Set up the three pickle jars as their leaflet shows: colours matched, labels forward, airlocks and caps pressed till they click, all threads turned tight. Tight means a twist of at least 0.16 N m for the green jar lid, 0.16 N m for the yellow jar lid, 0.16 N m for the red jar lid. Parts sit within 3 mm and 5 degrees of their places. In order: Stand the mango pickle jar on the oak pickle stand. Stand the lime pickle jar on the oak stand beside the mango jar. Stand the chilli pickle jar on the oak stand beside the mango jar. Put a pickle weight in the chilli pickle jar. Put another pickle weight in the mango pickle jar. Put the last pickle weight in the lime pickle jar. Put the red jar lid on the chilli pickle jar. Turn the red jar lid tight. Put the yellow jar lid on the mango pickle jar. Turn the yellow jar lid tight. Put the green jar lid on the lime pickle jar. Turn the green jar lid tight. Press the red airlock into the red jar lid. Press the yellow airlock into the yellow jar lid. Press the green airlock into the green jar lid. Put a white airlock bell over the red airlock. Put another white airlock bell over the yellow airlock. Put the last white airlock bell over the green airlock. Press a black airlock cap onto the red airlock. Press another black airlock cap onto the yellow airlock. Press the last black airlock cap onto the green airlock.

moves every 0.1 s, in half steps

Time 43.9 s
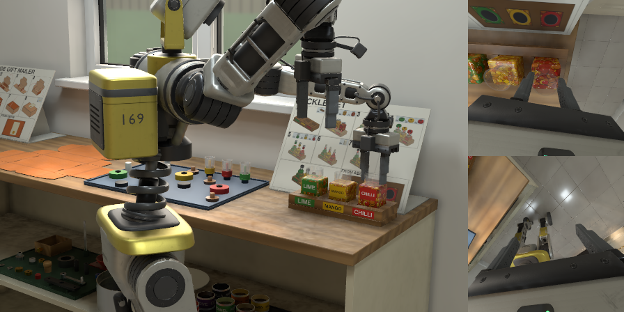C513 R539566608500600500537500407110e526503537 L588621697500600500570500428045e517555708

L500512500
L500504500
hold
L500502500
hold
L500498500
hold
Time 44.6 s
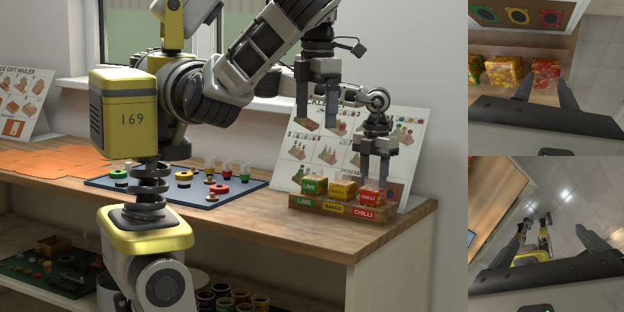C513 R538566608500600500537500407110e526503537 L588622697500600500570500428045e517556707

hold
hold
L500500500500500500515
hold
hold
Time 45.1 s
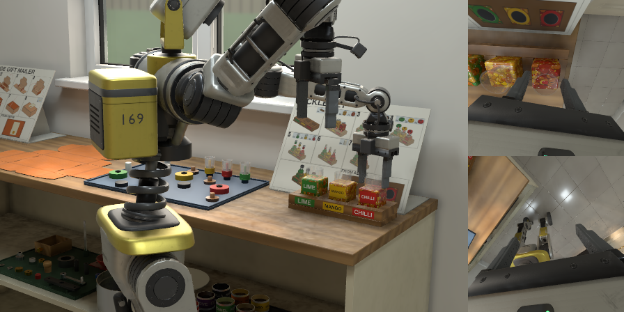C513 R538566608500600500537500407110e526503537 L588622697500600500570500428060e517556707

L500496500
L500490500
L500478500
L498468501
